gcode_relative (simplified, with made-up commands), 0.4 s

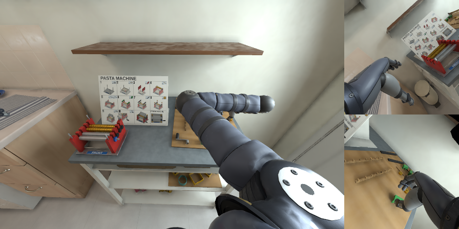R 390 -581 86, 20 -1 -98, 95 -22 20, 33, tips 15 23 124, 24 71 125, 6 70 125, -10 40 66, -21 40 59. L 693 321 237, 24 -29 -93, -59 71 -38, 96, tips 15 12 123, 21 -106 124, 4 -106 125, -13 -107 122, -28 -104 102. Base. Head -33 39. Camera 122 -47 518, 65 -43 -63, -55 -84 0

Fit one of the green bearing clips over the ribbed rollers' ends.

T1 G91 G1 X-9.6 Y-18.4 Z-17.4 A-2.3 B-2.5 C-1.4 S32.6
T2 G91 G1 X0.0 Y-0.3 Z0.1
